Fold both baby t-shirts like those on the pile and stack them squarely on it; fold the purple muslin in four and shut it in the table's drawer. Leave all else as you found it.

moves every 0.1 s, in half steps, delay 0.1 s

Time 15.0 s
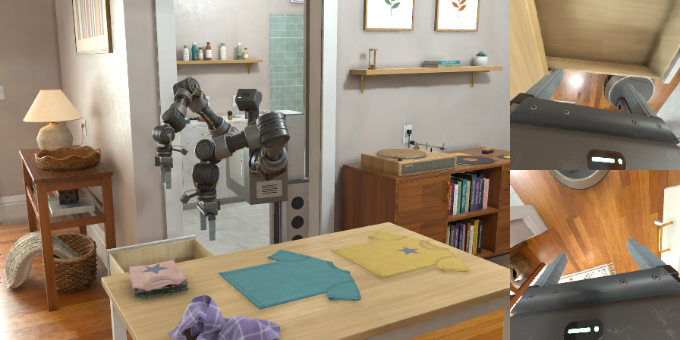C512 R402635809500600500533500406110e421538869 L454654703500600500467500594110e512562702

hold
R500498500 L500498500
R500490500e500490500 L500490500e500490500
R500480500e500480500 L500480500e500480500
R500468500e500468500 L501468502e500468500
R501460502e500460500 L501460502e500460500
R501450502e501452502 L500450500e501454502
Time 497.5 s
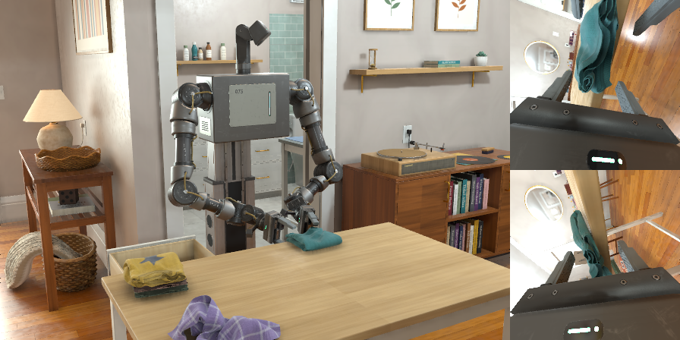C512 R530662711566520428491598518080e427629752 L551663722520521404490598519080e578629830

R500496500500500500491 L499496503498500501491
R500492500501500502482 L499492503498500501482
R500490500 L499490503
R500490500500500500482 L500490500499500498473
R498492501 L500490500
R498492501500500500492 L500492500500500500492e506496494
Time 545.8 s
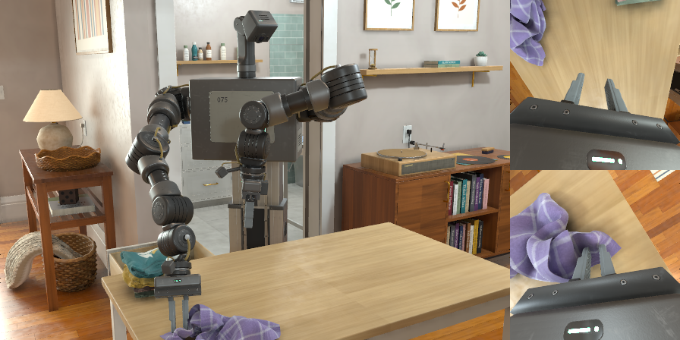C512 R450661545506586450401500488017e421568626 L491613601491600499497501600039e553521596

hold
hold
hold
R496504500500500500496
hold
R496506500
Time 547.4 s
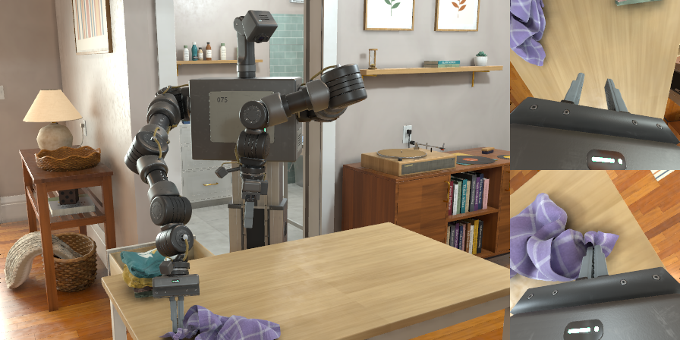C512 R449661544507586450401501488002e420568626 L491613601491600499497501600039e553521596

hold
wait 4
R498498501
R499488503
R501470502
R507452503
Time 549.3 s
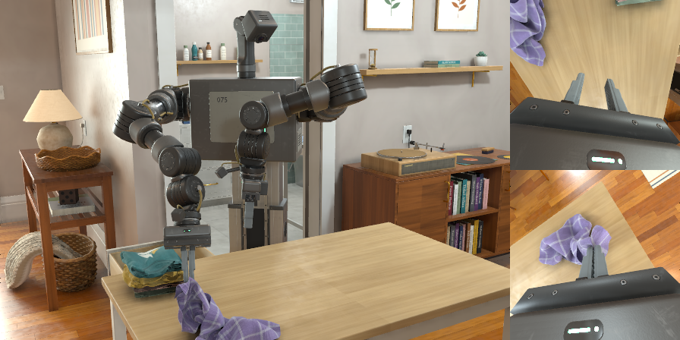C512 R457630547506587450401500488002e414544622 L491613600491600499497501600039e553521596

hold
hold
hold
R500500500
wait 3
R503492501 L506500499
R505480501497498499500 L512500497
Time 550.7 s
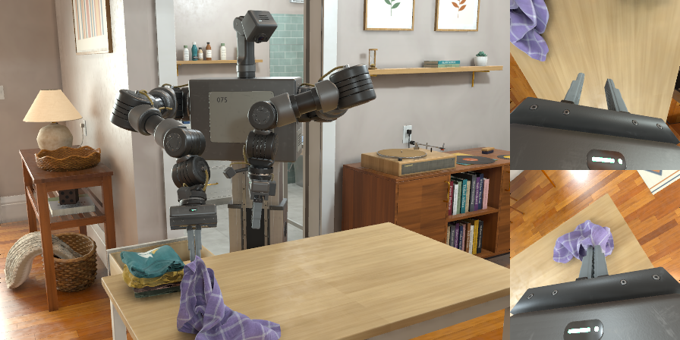C512 R461617548508584447401501487002e412535623 L497613599490599497495502600039e561522597

R519416505490498494500e486450508 L549500485496496500500
R519416505488500496500 L545498485495498503500
R519416505488500496500 L541498487495498503500
R519416505490498494500 L541500487495496503500
R521414504490498494500 L538500486495496503500
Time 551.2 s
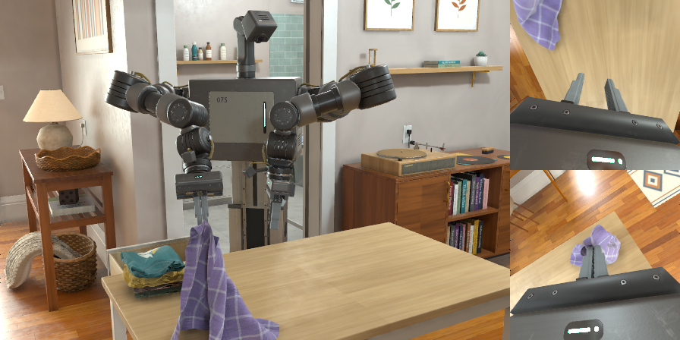C512 R466596549512578439401504486002e409523625 L509613595488599492492507599039e574522599

R519416505490498494500 L535500488496496505500
R520416507488498496500 L532500488496496505500
R518416508488496496500 L531500489497496507500
R518416508488496496500 L531500489495496508500
R515416510488496496500 L529500490495496508500
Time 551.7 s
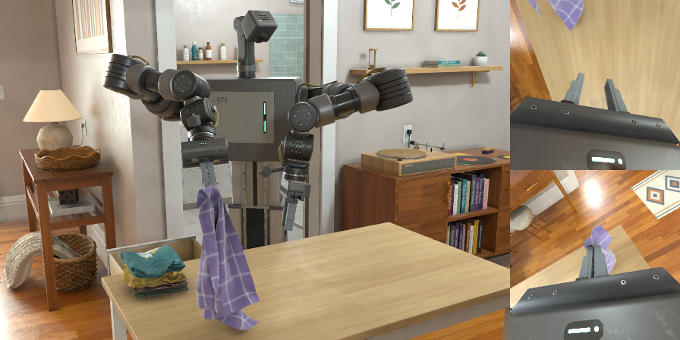C512 R471575551516571432402507483002e408512628 L518613592484598488489510599039e585524602

R516414511488496496500 L528500488495496508500
R514414512486496497500e494452522 L526500489495494508500e545504517
R515416514488496496500 L526500489495494508500e542504519
R516416516488496496500 L525500492495496508500
R515414517488496496500 L524500490496496509500
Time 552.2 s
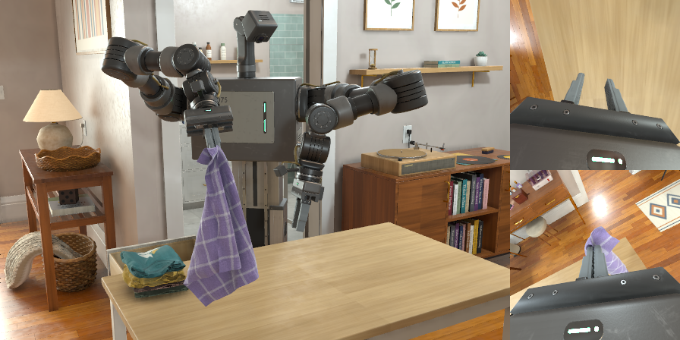C512 R475554553521563425402508480002e406501633 L524613589478596484484513598039e596526606

R513416518488496496500 L522500489496496509500
R513414518487496494500 L520500490495496508500
R511416519487496494500 L518498491495496508500
R511416519488496496500 L516498493495496508500
R510424517489496497500 L515500494495496508500
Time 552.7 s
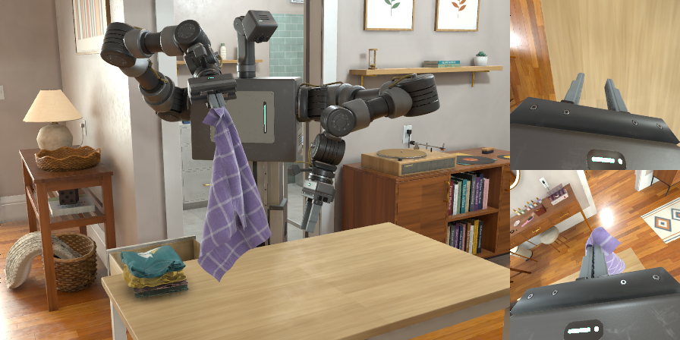C512 R478531558527553420404510475002e404490639 L530613586472593479479516596039e608529612

R509434515489498497500 L511500496497496507500
R507452512 L509500495499496505500
R504470507496498498500 L502500496498498504500
R501486502
R498494501
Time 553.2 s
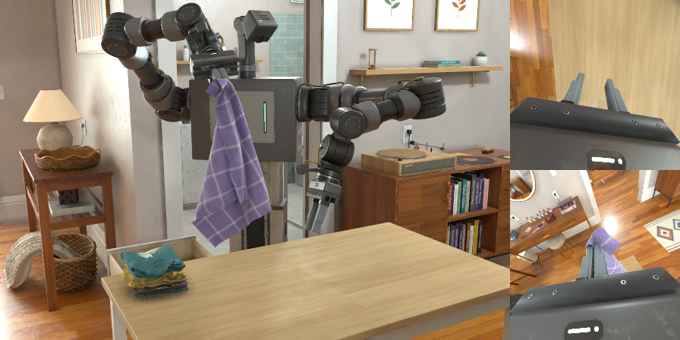C512 R480519561529548417404510473002e404486642 L533613585468592476476517596039e611531615

L500500500
hold
hold
hold
hold
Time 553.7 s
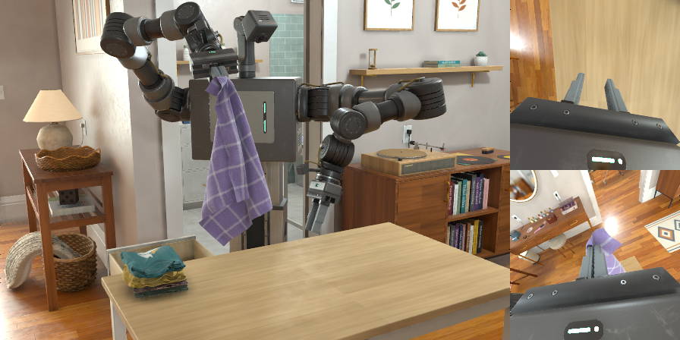C512 R480518561529547417404511472002e403486642 L533613585468591475476517595039e612531615

hold
hold
hold
B498500500
B491500500
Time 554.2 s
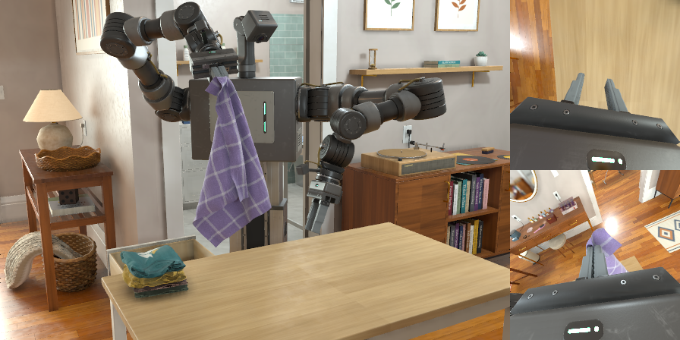C512 R480518561529547417404511472002e403486642 L533613585468591475476517595039e612531615

B480500498
B467500494
B456501488
B448502487
B442502488
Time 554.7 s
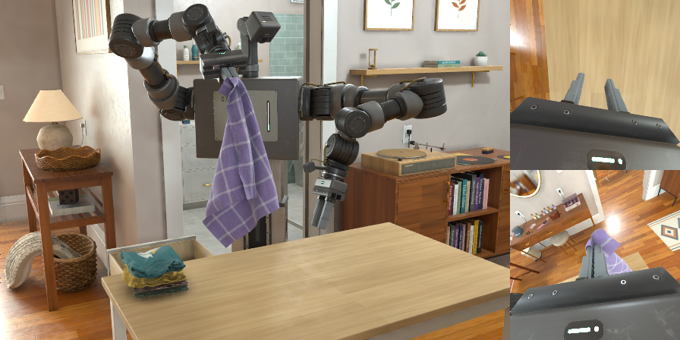C512 R487519573531548418405511470002e407486653 L538614598468592475474517595039e616531631

B437502490
B434503492
B433503493
B436503496
B440503499
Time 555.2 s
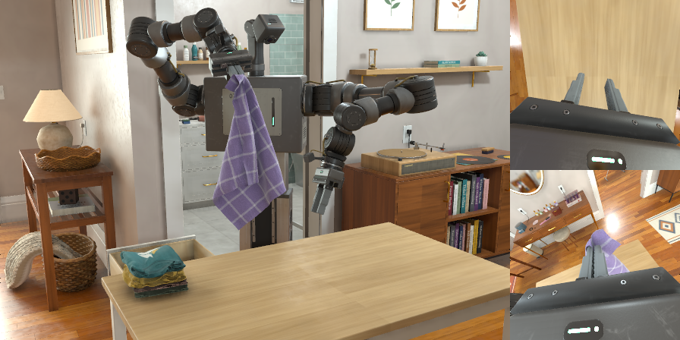C512 R490518607529548417404511472002e412486688 L542614631468591475476517595039e621531661

B446503500
R498504492500500500500 B455502502
B465502504
B476502504
B488502503
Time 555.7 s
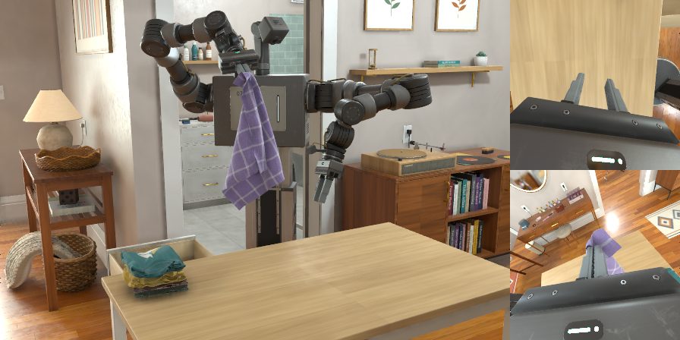C512 R494518634528547416404510473002e417486715 L546613657468591475477518596039e626531686

hold
hold
hold
hold
hold
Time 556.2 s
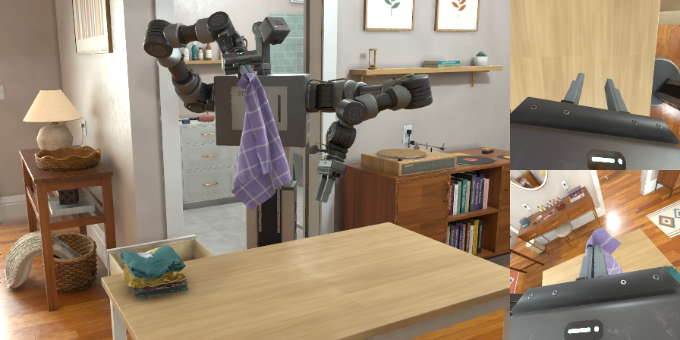C512 R496519635529547417404510473002e419486717 L548614659468592476476517596039e627531690

hold
hold
hold
R499500498
Re500494504
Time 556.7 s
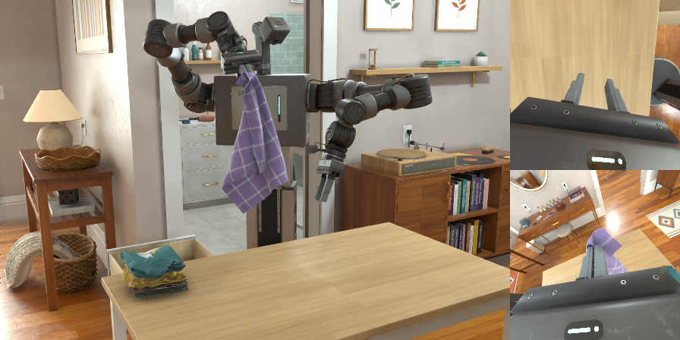C512 R495518636529547417404510473002e419486717 L548613660468591475476517596039e627531689

R499498503 B500500500
hold
hold
hold
hold
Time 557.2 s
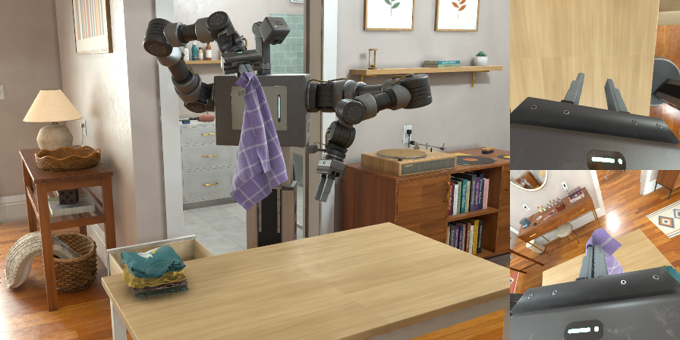C512 R495518636529547417404510473002e419485718 L548613660468591475476517596039e627531689

hold
hold
hold
hold
hold
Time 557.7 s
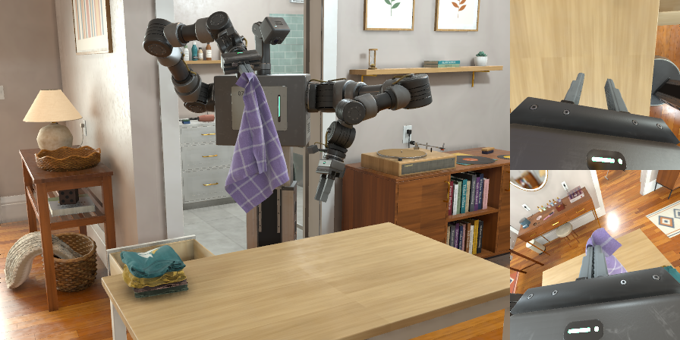C512 R495518636529547417404510473002e419485718 L548613660468591475476517596039e627531689

hold
hold
hold
hold
hold
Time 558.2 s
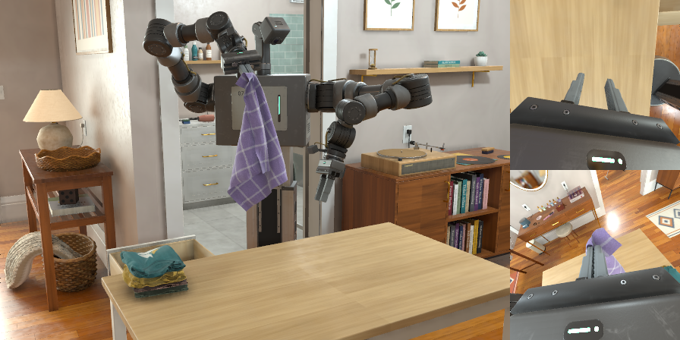C512 R495518636529547417404510473002e419485718 L548613660468591475476517596039e627531689

hold
hold
hold
hold
hold
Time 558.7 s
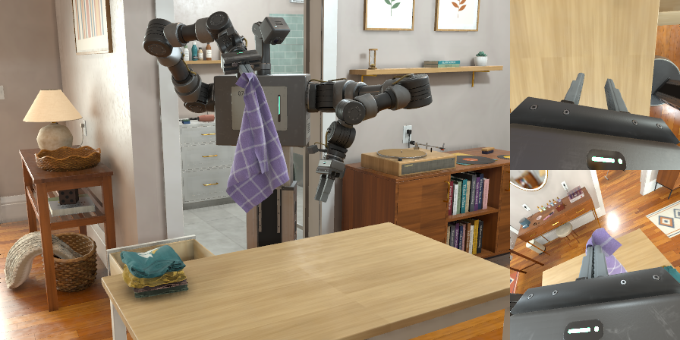C512 R495518636529547417404510473002e419485718 L548613660468591475476517596039e627531689

hold
hold
hold
hold
hold
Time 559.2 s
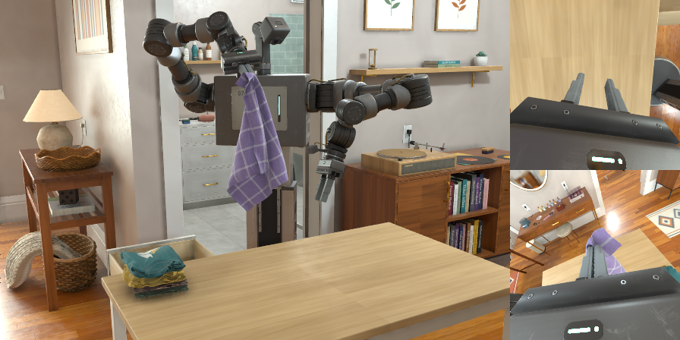C512 R495518636529547417404510473002e419485718 L548613660468591475476517596039e627531689

hold
hold
hold
hold
hold
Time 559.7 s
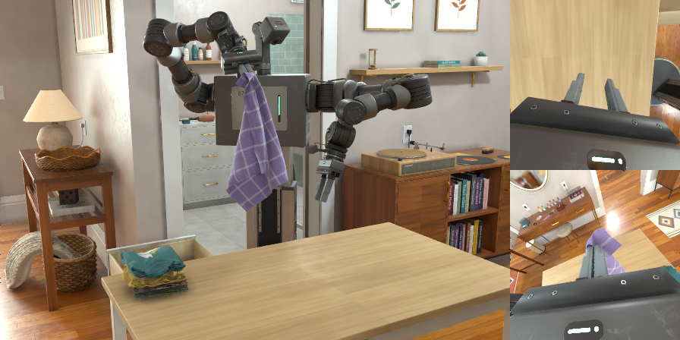C512 R495518636529547417404510473002e419485718 L548613660468591475476517596039e627531689

hold
hold
hold
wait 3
B500500506
B500500518
